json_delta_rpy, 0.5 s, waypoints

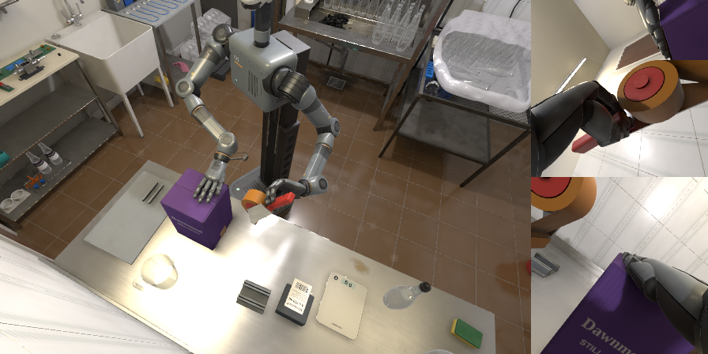R 493 277 249, 41 26 -88, 76 44 48, 26, tips 51 105 74, 33 143 96, 6 153 101, -22 144 97. L 394 513 396, 93 36 5, -27 79 -56, 16, tips 15 -26 124, 24 -57 125, 6 -59 125, -14 -61 121. Base. Camera 706 819 1195, -38 -42 -83, -79 62 4

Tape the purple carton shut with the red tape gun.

{"right": {"position": {"x": 1.6, "y": -2.0, "z": -7.3}, "rotation": {"roll": -0.8, "pitch": 0.5, "yaw": -0.2}, "grip": 0.26, "thumb": {"thumb_x": 2.3, "thumb_y": -1.2, "thumb_z": 0.5}, "index": {"index_x": 0.0, "index_y": -1.1, "index_z": 0.7}, "middle": {"middle_x": 0.0, "middle_y": 1.1, "middle_z": -2.2}, "ring": {"ring_x": 0.0, "ring_y": -1.7, "ring_z": 1.9}}, "left": {"position": {"x": 60.1, "y": -24.9, "z": 95.9}, "rotation": {"roll": 1.7, "pitch": 0.6, "yaw": 1.4}, "grip": 0.01, "thumb": {"thumb_x": 9.1, "thumb_y": -39.0, "thumb_z": -17.0}, "index": {"index_x": -1.9, "index_y": 19.4, "index_z": -8.8}, "middle": {"middle_x": 0.0, "middle_y": 11.9, "middle_z": -5.9}, "ring": {"ring_x": 0.0, "ring_y": 4.2, "ring_z": -1.3}}}
